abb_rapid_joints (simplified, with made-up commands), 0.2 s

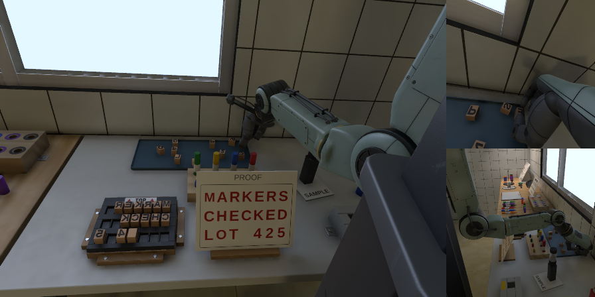R joints -32 -2 91 -14 -52 46, 518 266 19, 2 26 -97, 100 -6 0, 10, tips 22 36 128, 24 77 131, 8 52 89, -13 48 80. Torso joints 730. Base. Camera -239 199 470, 83 14 -54, 22 -97 8
MoveAbsJ [-32.4,-1.7,91.1,-14.0,-52.0,45.9], v10, fine, tool0;
g_MoveTo 9.6;
Set_thumb [21.9,35.7,128.4];
Set_index [23.6,76.8,130.5];
Set_middle [7.9,52.1,89.1];
Set_ring [-13.4,48.2,79.8];
Set_torso [729.9];
Set_base [0.0,0.0,0.0];

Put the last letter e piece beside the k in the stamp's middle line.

MoveAbsJ [-33.1,-1.8,91.2,-15.6,-52.5,48.6], v40, fine, tool0;
g_MoveTo 3.1;
Set_thumb [21.9,40.7,128.4];
Set_index [23.6,71.8,130.5];
Set_middle [7.9,52.0,88.7];
Set_ring [-13.4,48.0,79.7];
